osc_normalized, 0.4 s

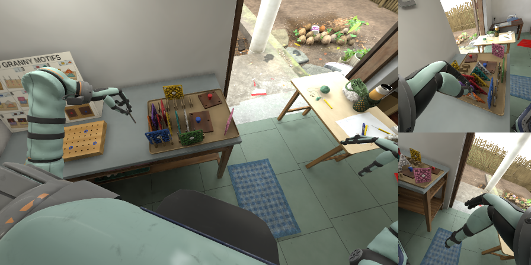R 421 -338 175, -15 40 -90, 94 34 0, 81, tips 13 -10 103, 18 89 104, 3 90 105. L 337 389 208, -8 -45 -89, -98 21 -1, 0, tips 13 -32 104, 14 -47 105, 5 -37 57. Base. Head 20 54. Camera 102 25 616, 48 20 -85, 34 -94 -3

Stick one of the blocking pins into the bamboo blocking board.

[0.000, 0.000, 0.000, 0.000, 0.000, 0.000, -1.00, 0.000, 0.000, 0.000, 0.000, 0.000, 0.000, 0.000, 0.000, 0.000, -0.238, 0.621, 0.001, 0.002, 0.007, 0.511, 1.00, 0.000, 0.000, 0.000, 0.000, 0.000, 0.000, 0.000, 0.000, 0.000, 0.000, 0.000, 0.000, 0.000, 0.000]
